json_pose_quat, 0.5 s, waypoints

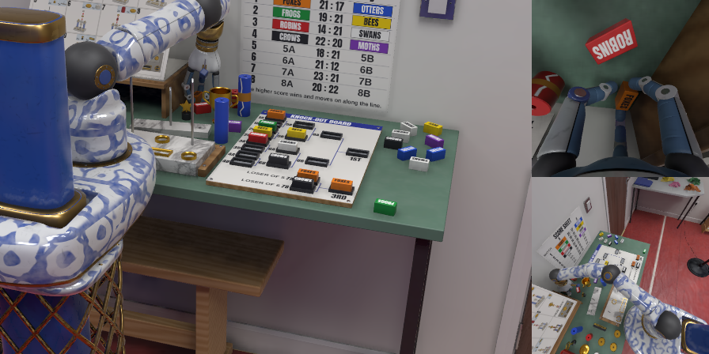R 701 -2 20, 10 15 -98, 20 97 16, 37, tips 0 -14 147, 20 11 148, -38 22 147. Base. Camera -1264 -698 764, 88 22 -43, 26 -96 4
{"arm": {"position": [0.701, -0.002, 0.020], "rotation": [0.040, 0.105, 0.991, 0.078], "gripper": 0.037, "thumb": [0.000, -0.014, 0.147], "index": [0.020, 0.011, 0.148], "middle": [-0.038, 0.022, 0.147]}, "base": [0.000, 0.000, 0.000]}

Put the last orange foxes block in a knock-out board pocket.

{"arm": {"position": [0.701, -0.002, 0.021], "gripper": 0.020, "index": [0.015, 0.010, 0.149], "middle": [-0.029, 0.018, 0.146]}}
